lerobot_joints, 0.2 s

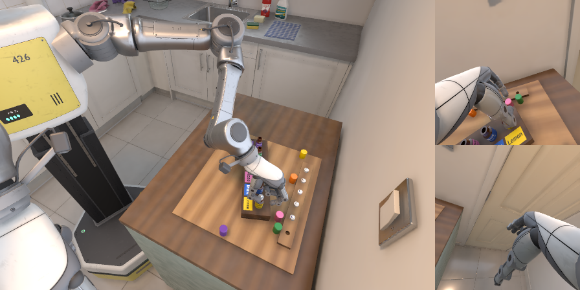R joints 81 37 -47 92 -126 97 -120, 660 -27 327, 0 0 -100, 100 0 0, 104, tips 9 -10 133, 25 112 135, 7 113 135, -11 113 131. L joints 60 75 -87 111 25 -57 119, 687 382 112, 22 -13 -97, -82 -57 -11, 13, tips 16 -28 123, 19 -67 121, 6 -47 78, -11 -44 70. Torso joints 813. Base. Camera 843 67 699, -52 44 -73, 64 77 0
{"right_j1.pos": 81.0, "right_j2.pos": 37.3, "right_j3.pos": -47.2, "right_j4.pos": 92.5, "right_j5.pos": -126.2, "right_j6.pos": 97.4, "right_j7.pos": -119.9, "right_grip.pos": 100, "right_thumb_x.pos": 8.8, "right_thumb_y.pos": -10.0, "right_thumb_z.pos": 133.1, "right_index_x.pos": 24.9, "right_index_y.pos": 112.2, "right_index_z.pos": 134.9, "right_middle_x.pos": 6.5, "right_middle_y.pos": 112.7, "right_middle_z.pos": 135.3, "right_ring_x.pos": -11.4, "right_ring_y.pos": 113.1, "right_ring_z.pos": 131.3, "left_j1.pos": 60.4, "left_j2.pos": 74.6, "left_j3.pos": -86.8, "left_j4.pos": 110.6, "left_j5.pos": 25.3, "left_j6.pos": -57.4, "left_j7.pos": 118.5, "left_grip.pos": 13, "left_thumb_x.pos": 15.8, "left_thumb_y.pos": -27.5, "left_thumb_z.pos": 122.6, "left_index_x.pos": 18.7, "left_index_y.pos": -67.4, "left_index_z.pos": 120.6, "left_middle_x.pos": 6.3, "left_middle_y.pos": -46.6, "left_middle_z.pos": 78.3, "left_ring_x.pos": -10.6, "left_ring_y.pos": -43.5, "left_ring_z.pos": 70.3, "t1.pos": 812.7, "forward.pos": 0.0, "left.pos": 0.0, "turn_left.pos": 0.0}

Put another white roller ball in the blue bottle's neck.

{"right_j1.pos": 81.0, "right_j2.pos": 37.3, "right_j3.pos": -47.2, "right_j4.pos": 92.5, "right_j5.pos": -126.2, "right_j6.pos": 97.4, "right_j7.pos": -119.9, "right_grip.pos": 100, "right_thumb_x.pos": 8.8, "right_thumb_y.pos": -9.9, "right_thumb_z.pos": 133.1, "right_index_x.pos": 24.9, "right_index_y.pos": 112.2, "right_index_z.pos": 134.9, "right_middle_x.pos": 6.5, "right_middle_y.pos": 112.7, "right_middle_z.pos": 135.4, "right_ring_x.pos": -11.4, "right_ring_y.pos": 113.1, "right_ring_z.pos": 131.4, "left_j1.pos": 64.0, "left_j2.pos": 75.3, "left_j3.pos": -89.8, "left_j4.pos": 104.8, "left_j5.pos": 31.0, "left_j6.pos": -48.0, "left_j7.pos": 105.5, "left_grip.pos": 16, "left_thumb_x.pos": 15.9, "left_thumb_y.pos": -29.5, "left_thumb_z.pos": 121.6, "left_index_x.pos": 17.7, "left_index_y.pos": -72.4, "left_index_z.pos": 122.6, "left_middle_x.pos": 6.3, "left_middle_y.pos": -46.6, "left_middle_z.pos": 80.3, "left_ring_x.pos": -10.9, "left_ring_y.pos": -43.5, "left_ring_z.pos": 72.0, "t1.pos": 812.7, "forward.pos": 0.0, "left.pos": -0.2, "turn_left.pos": 0.0}
